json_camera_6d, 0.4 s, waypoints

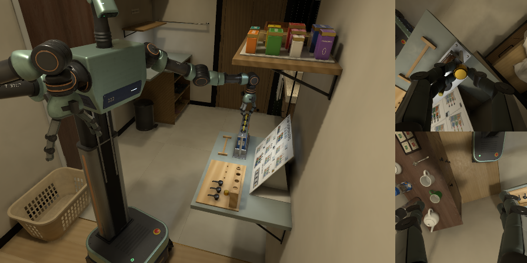R -342 29 707, -3 86 51, 50 -43 75, 126, tips 0 -75 146, 12 74 147, -12 74 147. L 317 -110 1622, -3 86 50, 90 -19 38, 19, tips 0 19 146, 12 -17 147, -12 -16 147. Base. Camera 882, 3 -86 -51
{"right": {"position": [-0.342, 0.029, 0.707], "rotation": [-0.865, -0.275, 0.419, 0.501, -0.426, 0.753], "gripper": 0.126, "thumb": [0.000, -0.075, 0.146], "index": [0.012, 0.074, 0.147], "middle": [-0.012, 0.074, 0.147]}, "left": {"position": [0.317, -0.110, 1.622], "rotation": [-0.428, -0.467, 0.774, 0.903, -0.191, 0.384], "gripper": 0.019, "thumb": [0.000, 0.019, 0.146], "index": [0.012, -0.017, 0.147], "middle": [-0.012, -0.016, 0.147]}, "base": [0.000, 0.000, 0.000]}

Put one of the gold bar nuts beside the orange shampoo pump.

{"right": {"position": [-0.342, 0.029, 0.707], "rotation": [-0.865, -0.275, 0.420, 0.501, -0.426, 0.753], "gripper": 0.126, "thumb": [0.000, -0.075, 0.146], "index": [0.012, 0.074, 0.147], "middle": [-0.012, 0.074, 0.147]}, "left": {"position": [0.318, -0.110, 1.622], "rotation": [-0.433, -0.466, 0.772, 0.901, -0.195, 0.388], "gripper": 0.024, "thumb": [0.000, 0.021, 0.146], "index": [0.012, -0.020, 0.147], "middle": [-0.012, -0.019, 0.147]}, "base": [0.000, 0.000, 0.001]}
